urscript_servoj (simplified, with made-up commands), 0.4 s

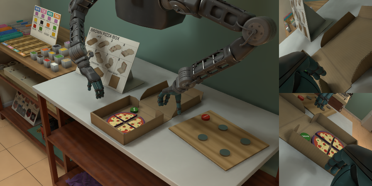R joints -14 59 -41 124 61 -43 -53, 211 -161 948, 0 1 -100, 2 100 1, 88, tips 15 -5 125, 21 98 125, 4 98 125, -12 99 121. L joints -45 81 -33 134 53 -23 -60, 65 229 958, 4 2 -100, 18 98 3, 94, tips 15 8 124, 22 -101 126, 4 -102 125, -12 -101 121. Torso joints 593. Base. Camera 1133 1084 1793, -62 -62 -49, -71 71 0
right: servoj([-0.2512, 1.0377, -0.7096, 2.1664, 1.0594, -0.7504, -0.9241])
right: rq_move(21)
right: set_thumb([0.015, -0.005, 0.125])
right: set_index([0.021, 0.098, 0.125])
right: set_middle([0.004, 0.098, 0.125])
right: set_ring([-0.012, 0.099, 0.121])
left: servoj([-0.7907, 1.4131, -0.5787, 2.3347, 0.9204, -0.3978, -1.0418])
left: rq_move(5)
left: set_thumb([0.015, 0.008, 0.124])
left: set_index([0.022, -0.101, 0.126])
left: set_middle([0.004, -0.102, 0.125])
left: set_ring([-0.012, -0.101, 0.121])
set_torso([0.593])
set_base([0.000, 0.000, 0.0000])

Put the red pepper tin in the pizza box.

right: servoj([-0.2515, 1.0374, -0.7097, 2.1675, 1.0559, -0.7519, -0.9212])
right: rq_move(20)
right: set_middle([0.004, 0.099, 0.125])
right: set_ring([-0.013, 0.099, 0.121])
left: servoj([-0.9375, 1.5534, -0.7228, 2.2138, 0.8862, -0.0351, -1.0454])
left: rq_move(4)
left: set_thumb([0.016, 0.008, 0.124])
left: set_ring([-0.012, -0.102, 0.121])
set_base([0.000, 0.000, 0.0002])
